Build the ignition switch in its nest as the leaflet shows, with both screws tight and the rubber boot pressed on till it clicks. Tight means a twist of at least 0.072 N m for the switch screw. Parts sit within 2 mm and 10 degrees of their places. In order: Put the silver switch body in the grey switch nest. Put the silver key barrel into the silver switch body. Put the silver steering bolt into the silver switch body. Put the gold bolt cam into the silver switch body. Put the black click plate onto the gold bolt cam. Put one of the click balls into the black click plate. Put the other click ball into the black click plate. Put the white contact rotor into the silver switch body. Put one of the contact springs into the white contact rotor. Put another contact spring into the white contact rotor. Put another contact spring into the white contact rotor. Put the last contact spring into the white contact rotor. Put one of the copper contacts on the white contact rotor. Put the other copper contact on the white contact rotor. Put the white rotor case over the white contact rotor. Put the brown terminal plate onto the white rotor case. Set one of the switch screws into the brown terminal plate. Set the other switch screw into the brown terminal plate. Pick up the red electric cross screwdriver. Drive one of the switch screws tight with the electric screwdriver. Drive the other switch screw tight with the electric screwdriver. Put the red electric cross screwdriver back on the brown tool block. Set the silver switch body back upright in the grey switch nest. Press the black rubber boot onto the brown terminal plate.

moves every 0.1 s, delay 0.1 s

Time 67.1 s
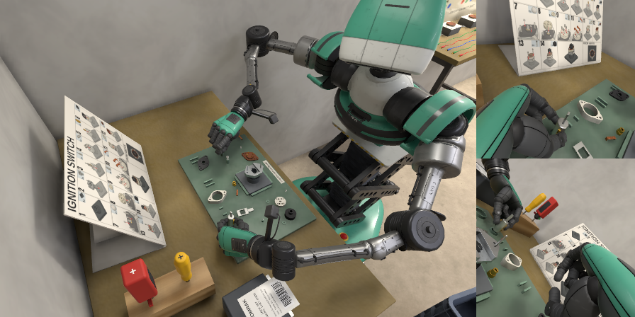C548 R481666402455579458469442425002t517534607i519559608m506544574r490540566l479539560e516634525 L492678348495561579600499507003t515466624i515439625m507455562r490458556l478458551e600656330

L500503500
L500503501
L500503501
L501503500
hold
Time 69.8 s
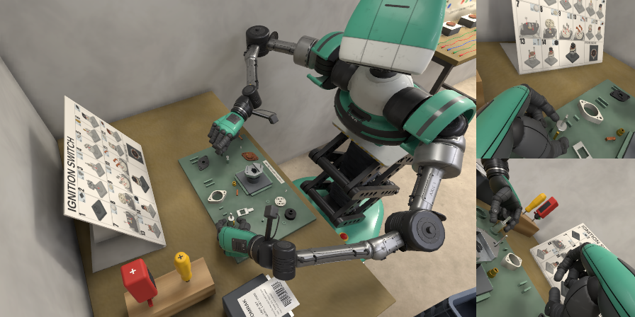C548 R481666402455579458469442425002t517534607i519559608m506544574r490540566l479539560e516634525 L492677349495561579600499508014t515474624i515432625m506457574r490460566l479461560e600655330

L500482500
L500489500
L500494500
hold
hold
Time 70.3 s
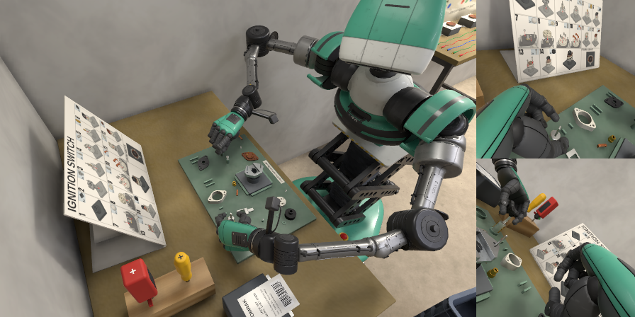C548 R481666402455579458469442425002t517534607i519559608m506544574r490540566l479539560e516634525 L492671349495561579600499508014t515474624i515432625m506457574r490460566l479461560e600653329

hold
Lt500502500i500498500
Lt500509502i500489502
Lt500522502i500476502
Lt500531499i500472499
Lt501528497i501476496
hold
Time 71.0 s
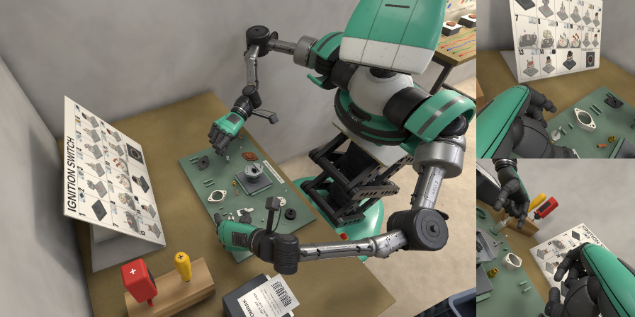C548 R481666402455579458469442425002t517534607i519559608m506544574r490540566l479539560e516634525 L492671348495561579600499508054t515500626i515405627m506457574r490460566l479461560e600653329

hold
Li500496499
hold
hold
L500496500499500499500t500491501i500506501e500494498
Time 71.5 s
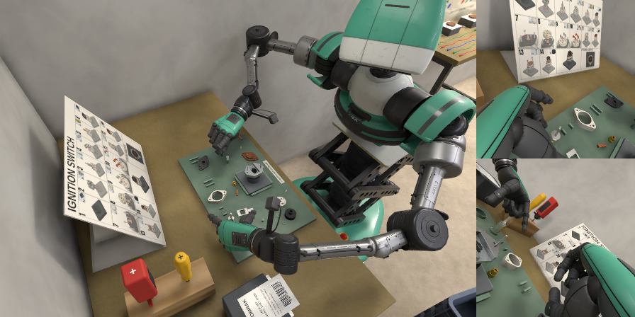C548 R481666402455579458469442425002t517534607i519559608m506544574r490540566l479539560e516634525 L492671348495561579600499508071t515512623i515395624m506457574r490460566l479461560e600653329

L500493500497501499500t500485501i500511501
L499492500495504500500t500486499i500515499
L499495501493506500500t499489494i499514492
L499497502491507500500t500489486i500514484
L499497502489508500500t500490484i501511485
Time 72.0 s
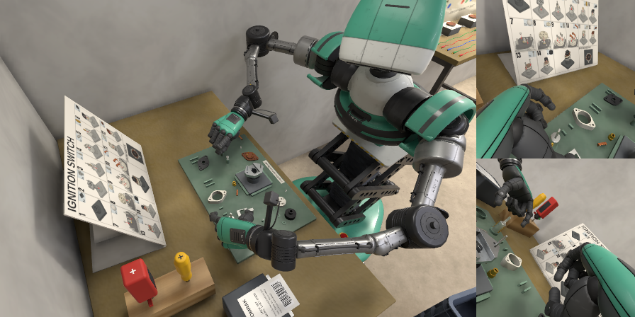C548 R481666402455579458469442425002t517534607i519559608m506544574r490540566l479539560e516634525 L491668348499567574600498502042t515493621i515415620m506457574r490460566l479461560e597649330

L499498502488510501500t501491489i502510492
L499497502488510501500t501489495i501510498
L499498502487510501500t501490499i501511500
L499498502487510502500t501489499i501512500
L499498502487511502500i501505500
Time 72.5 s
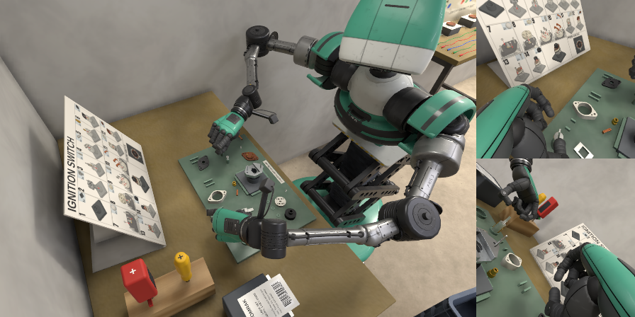C548 R481666402455579458469442425002t517534607i519559608m506544574r490540566l479539560e516634525 L491668349509579560599499488018t517477607i517431608m506457574r490460566l479461560e592645332

L499498502488510502500i501505500
L499499502488510503500t500495500
L499499502488510504500t500504499i501504498r500500499
L499499503488511504500t500502500i500501500r499500500
L500499503488510504500t500498500
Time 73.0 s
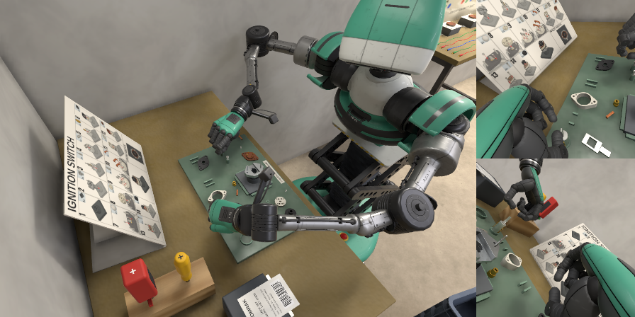C548 R481666402455579458469442425002t517534607i519559608m506544574r490540566l479539560e516634525 L491668349513592538595499468007t517471606i519441607m506457574r490460566l479461559e587640335

L500499502488510505500t500497501
L501499502488510506500t501497500
L501499503489511506500t501497498i501504498m500500499r501500499l500500499
L501500502489510506500t500498500i500500499m500499500r501500500l501500500e503495497
L500500502490510506500l500500501
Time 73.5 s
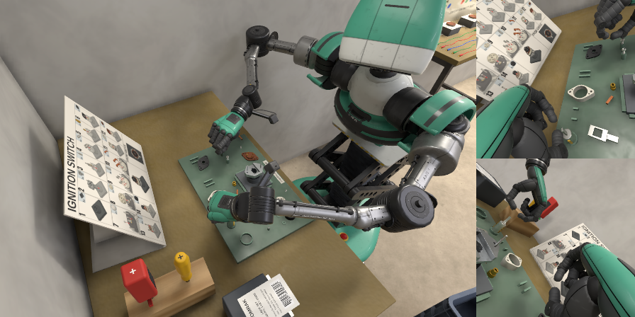C548 R481666402455579458469442425002t517534607i519559608m506544574r490540566l479539560e516634525 L491668349510598518588499453003t518467606i519441608m506457574r490460566l479461559e587639334

L501500502491509506500i499498501m500500501l500500501
L501500502492508505500
L501501501493507505500
L500502501
L500504500498502502500
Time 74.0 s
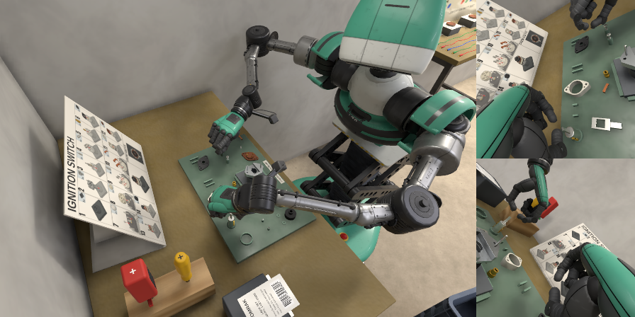C548 R481666402455579458469442425002t517534607i519559608m506544574r490540566l479539560e516634525 L490669349501600500580500440003t518466607i518440608m506456575r491460566l479461560e589638333

L500503500
hold
hold
L501503501
L501506501500501499500
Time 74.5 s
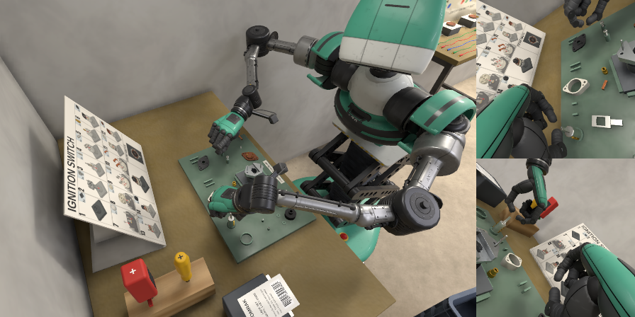C548 R481666402455579458469442425002t517534607i519559608m506544574r490540566l479539560e516634525 L490670349500600499579500439003t518466607i518440608m506456575r491460566l479461560e589639333

L500507500
L500506500
L500504500
hold
hold
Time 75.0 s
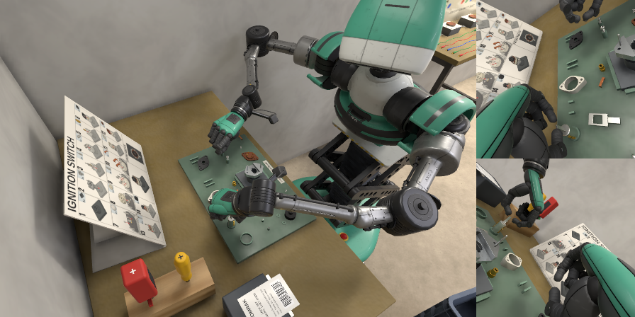C548 R481666402455579458469442425002t517534607i519559608m506544574r490540566l479539560e516634525 L490673349501600499579499438003t518466607i518440608m506456575r491460566l479461560e589640333

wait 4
L501499501
hold
L500499500
hold
L500499500
hold
hold
Lt500495500i501505500
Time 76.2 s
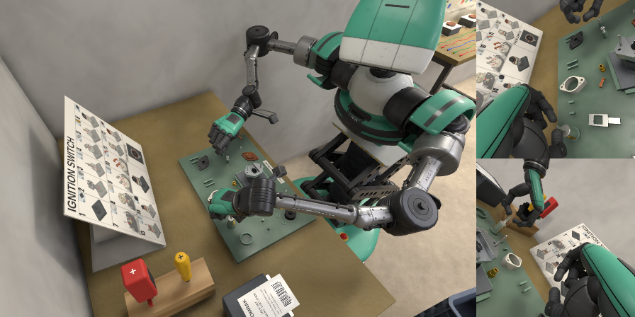C548 R481666402455579458469442425002t517534607i519559608m506544574r490540566l479539560e516634525 L490672350501600499579499438003t518466607i518440608m506456575r491460566l479461560e589640333

hold
Li501505500
Li500505500
hold
Lt500502499i500501499m500500499l500500499
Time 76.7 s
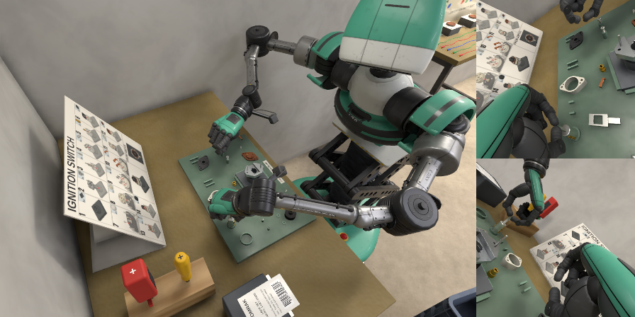C548 R481666402455579458469442425002t517534607i519559608m506544574r490540566l479539560e516634525 L490672350501600499579499438000t517462607i519446609m506457575r491460566l479461560e589640333

Lt501498497i501503497m500500498r500499498l500500498
Lt501496496i501505496m500500497r500500497l501500497
Lm500500497
Lt500494497i501506497m500500497r500500497l501499497
Lm500500497r500500497
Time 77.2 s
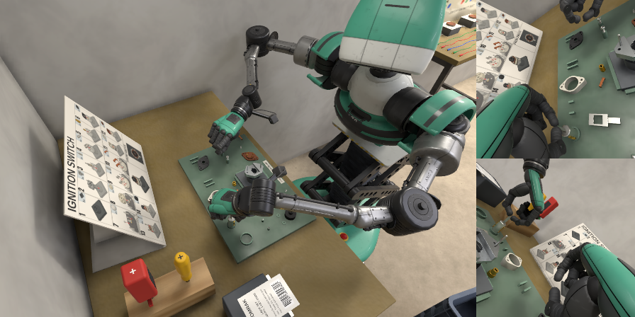C548 R481666402455579458469442425002t517534607i519559608m506544574r490540566l479539560e516634525 L490673350501600499579499438000t518463606i519447608m507456571r491460563l479461556e589640333

Lm500500497l500500498
L500498500m500500497r499500497l500500498
L500496500
L500493500m500500497r500499497l500499498
L501491501
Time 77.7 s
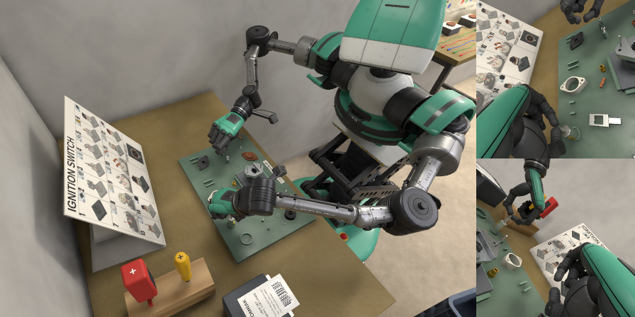C548 R481666402455579458469442425002t517534607i519559608m506544574r490540566l479539560e516634525 L490671349501600499579499438000t517463606i519447608m507456566r490460558l479460553e589640333

L501492501m500500497r500499498l500499498
hold
hold
Lm500499499r499499499l500499499
hold
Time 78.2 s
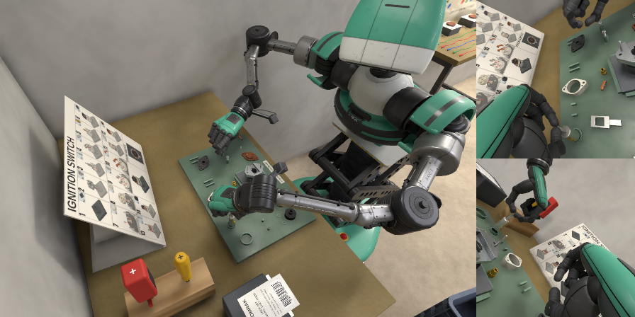C548 R481666402455579458469442425002t517534607i519559608m506544574r490540566l479539560e516634525 L490670350501600499579499438000t517463606i519447608m507456563r490459556l478459551e589639333

L501499501
L503496507500502501500
L506493514501504501500
L510487525501506500500
L514483534501508500500
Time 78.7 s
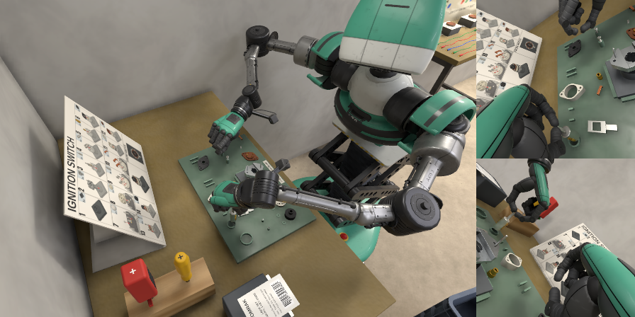C548 R481666402455579458469442425002t517534607i519559608m506544574r490540566l479539560e516634525 L493667355500600500576500435000t517463606i519447608m507455563r490458556l478458551e590639332

L518479542501510500500e503494497
L520478546501512500500
L520477548501512500500
L520476549501512500500
L519478545501512500500
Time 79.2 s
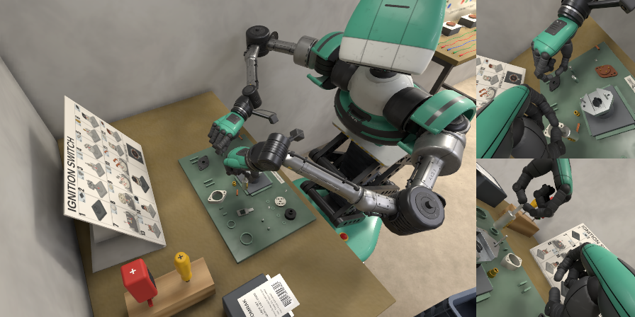C548 R481666402455579458469442425002t517534607i519559608m506544574r490540566l479539560e516634525 L502656378499600501562501421000t517463606i519447608m507455563r490458556l478458551e589637332

L517483540501511500500
L512497527501507500500
L506512515e501504500
L502518505
L501515501
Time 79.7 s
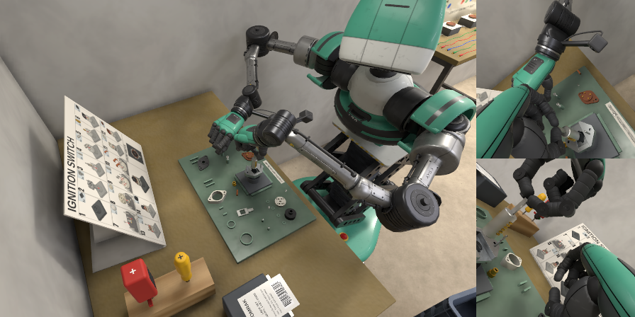C548 R481666402455579458469442425002t517534607i519559608m506544574r490540566l479539560e516634525 L507656390499600502553502415000t517463606i519447608m507455563r490458556l478458551e588637333

hold
L500502500
hold
hold
L501500500501498500500
L500500500501496500500
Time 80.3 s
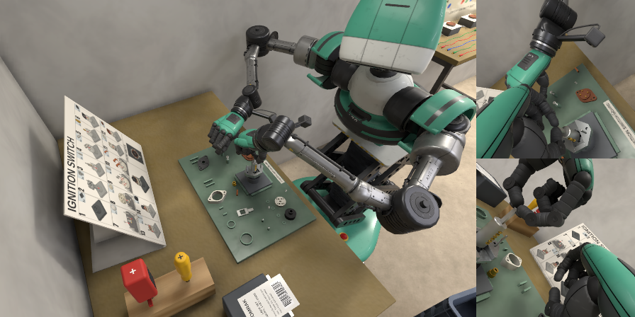C548 R481666402455579458469442425002t517534607i519559608m506544574r490540566l479539560e516634525 L507658390499600502553502415000t517463606i519447608m507455563r490458556l478458551e589638333

L500500500501495500500
L500500501501495500500
hold
hold
hold
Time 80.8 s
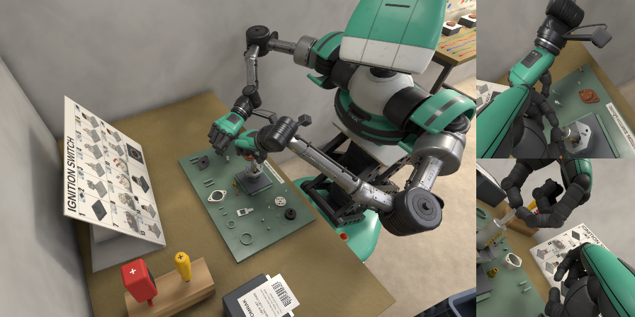C548 R481666402455579458469442425002t517534607i519559608m506544574r490540566l479539560e516634525 L507659390499600504559504419000t517463606i519447608m507455563r490458556l478458551e590639332

L500500500500498499500
L501500499500496499500
L501500499500496500500
L501500500500497500500
L500501500
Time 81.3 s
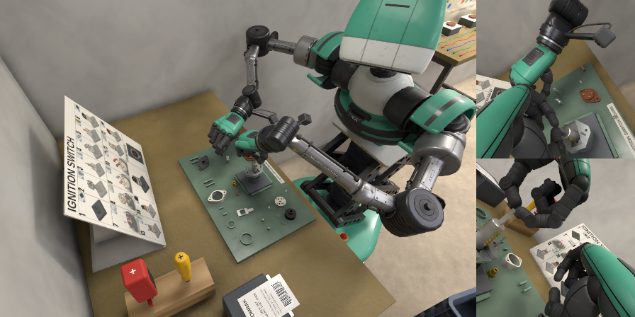C548 R481666402455579458469442425002t517534607i519559608m506544574r490540566l479539560e516634525 L507659390500600504563503422000t517463606i519447608m507455563r490458556l478458551e591639332

L500501500
L500501500
L500501500
hold
hold
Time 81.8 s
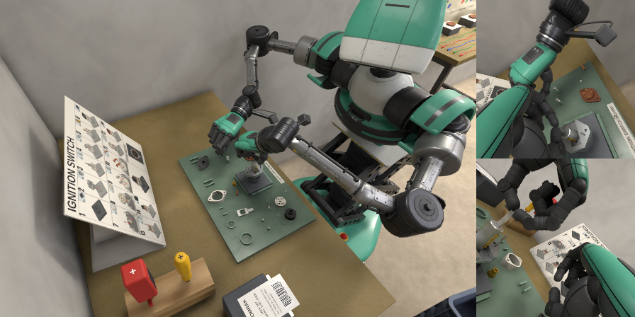C548 R481666402455579458469442425002t517534607i519559608m506544574r490540566l479539560e516634525 L507660390500600504563503422000t517463606i519447608m507455563r490458556l478458551e591639332

hold
L501501500
L501502500500499500500
L501503500
L501502500500499500500
hold
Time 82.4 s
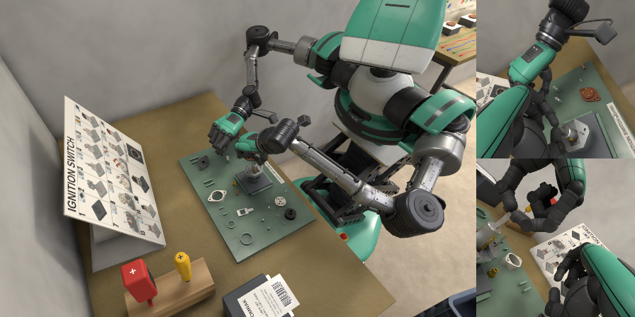C548 R481666402455579458469442425002t517534607i519559608m506544574r490540566l479539560e516634525 L507661390500600504564503423000t517463606i519447608m507455563r490458556l478458551e591640332

L500501500
L500501501
L500501501
L500501500
L500501500
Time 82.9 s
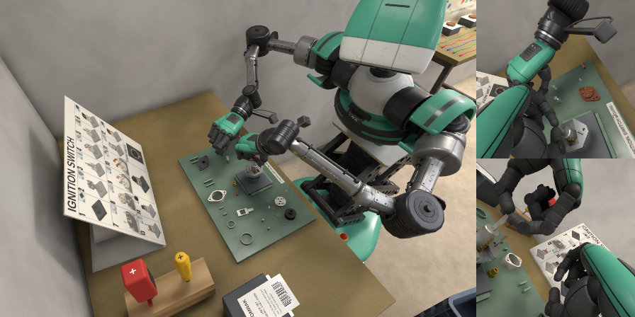C548 R481666402455579458469442425002t517534607i519559608m506544574r490540566l479539560e516634525 L507662390500600504564503423000t517463606i519447608m507455563r490458556l478458551e591640332

hold
hold
L501503500t502494497r500499500
L501507500
L500509500
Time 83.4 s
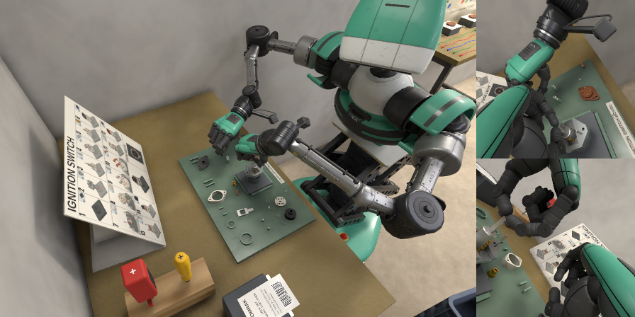C548 R481666402455579458469442425002t517534607i519559608m506544574r490540566l479539560e516634525 L507663390500600504564503423000t517463606i519447608m507455563r490458556l478458551e592641331

L500509500
L500509500
L501509500
L501507501
L501505501
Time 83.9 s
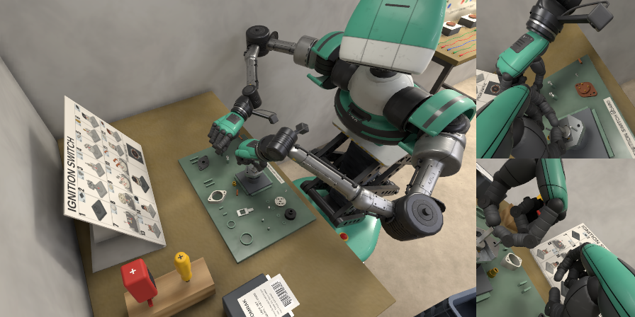C548 R481666402455579458469442425002t517534607i519559608m506544574r490540566l479539560e516634525 L507668390500600504564503423000t517463606i519447608m507455563r490457556l478458551e592643331

hold
L500501500
hold
hold
hold
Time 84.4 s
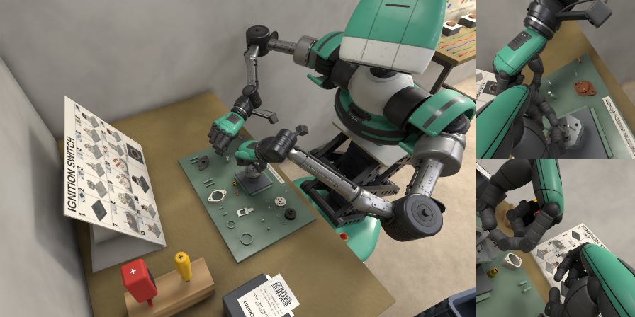C548 R481666402455579458469442425002t517534607i519559608m506544574r490540566l479539560e516634525 L507669390500600504564503423000t518463606i519447608m507455563r490457556l478458551e592644331

Lt501497499i501503498
Lt501500500i500501500
Lt500501500i500499500
Lt500502500i500498500
Lt500503500i500497500
Lt500502500i499495500m500501504r500502502l500501501
Lt500499500m500501506r500502506l501502505
Lt500499500m500500506r500500505l500501504
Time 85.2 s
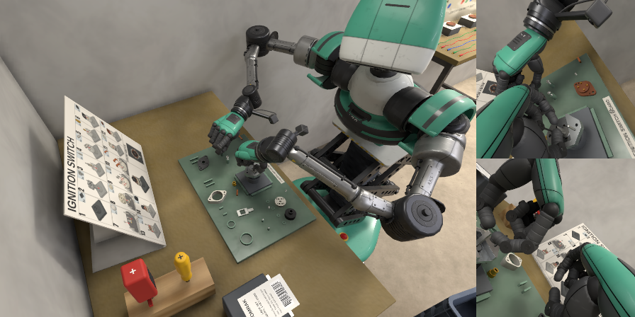C548 R481666402455579458469442425002t517534607i519559608m506544574r490540566l479539560e516634525 L507669390500600504564503423001t518466606i518442608m507456566r490459558l478459552e592644331

Lm500500503r500500503l501502504
Lm500500502r500500502l501502503
Lm499500502r500500502l501501503
Lr500500502
Lm500500502r500500502l500500502
L501498500t500503500i500497500m500500502r500500502
L501492499t499508500i499492499m500500502l500500501
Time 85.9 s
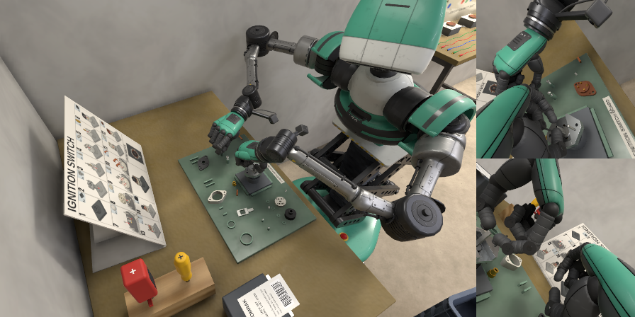C548 R481666402455579458469442425002t517534607i519559608m506544574r490540566l479539560e516634525 L507669390500600504564503423001t518465606i518441608m506457571r490459564l479461559e592644331

L500487496t500507500m500500502r500501501
L500488490500503501500i499496500m500500502r500501501
L500494483499507501500e502495497
L500501473497512502500
L500507464496516503500
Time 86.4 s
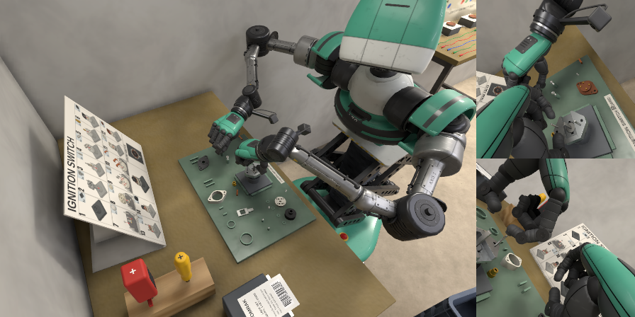C548 R481666402455579458469442425002t517534607i519559608m506544574r490540566l479539560e516634525 L507665385499600503559503419012t518472606i517433608m506457574r490460566l478461559e593641330

L500510459496518503500
L500511458496518503500
L501512464497516503500
L501515471497514503500
L500524481498508502500
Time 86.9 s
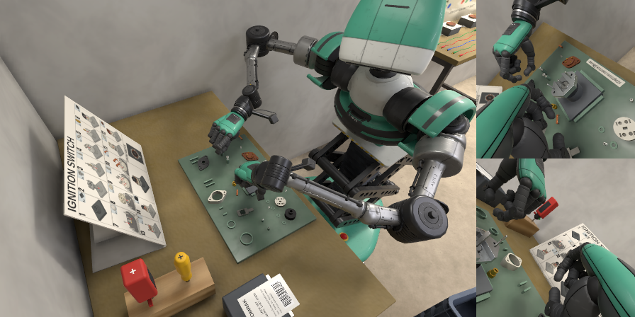C548 R481666402455579458469442425002t517534607i519559608m506544574r490540566l479539560e516634525 L507670366493600498533501406012t518472606i517433608m506457574r490460566l478461559e594644330

L500531490499503501500
L500530496e504509500
L500521499
L500510500
hold
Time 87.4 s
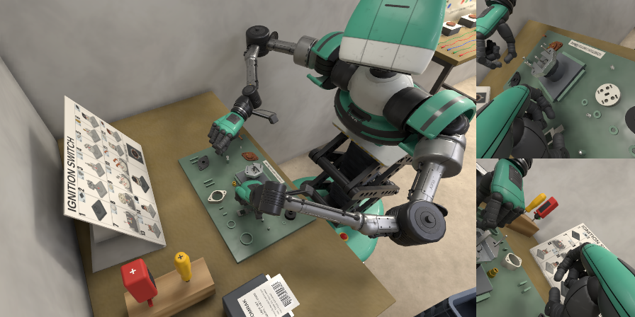C548 R481666402455579458469442425002t517534607i519559608m506544574r490540566l479539560e516634525 L507683362492600498528500404012t518472606i517433608m506457574r490460566l478461559e596648330

L500500500
hold
hold
R502493497t500495500i499506500 L502492498t500495500i501505500
R503488494500501500500t500490500i498511500 L503485496
R505488489502504497500t499486501i498515499 L504484494502496501500i501505500
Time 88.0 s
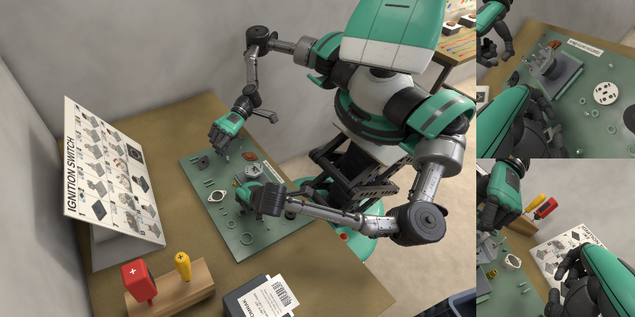C548 R481664401455579458469442425010t517529607i518565608m506544574r490540566l479539560e515633524 L507681361491600497528500404007t518469606i518437608m506457574r490460566l478461559e596647330

R507493486505508494500t499485502i498515502 L505487492504492502500i500503500
R509495480507512491500t499490502 L508485487506487504500t500499500
R512495475507514490500 L511479483507484506500t500498500
R514494472507515490500 L513476481507483506500t500500499i500503499m500500499
R514493472506514489500e488486447 L513475480507483506500t500499500i500501500m500499500
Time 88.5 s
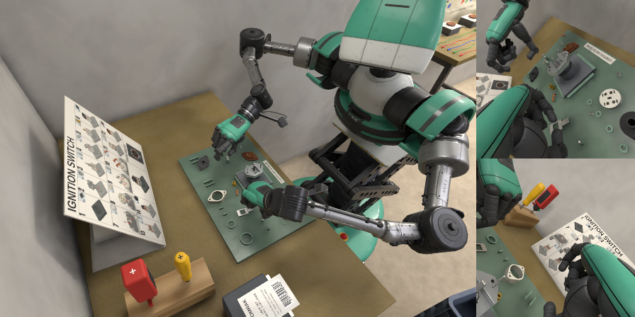C548 R486661391461589474446456428032t516515609i516580610m506544574r490540566l479539560e507629506 L511672354484599504548511413003t518466606i518440608m506457574r490460566l478461559e608647324

R513493472505514489500e492485448 L512475481506483507500i500502499m500500499
R512494472505515489500e495487450 L512475481506483507500i500499500m500500501
R513495472504515489500e499490449 L513475481505483508500e536492491
R513494473504514488500 L513476480505483508500
R512494474503514488500 L513475481504483508500
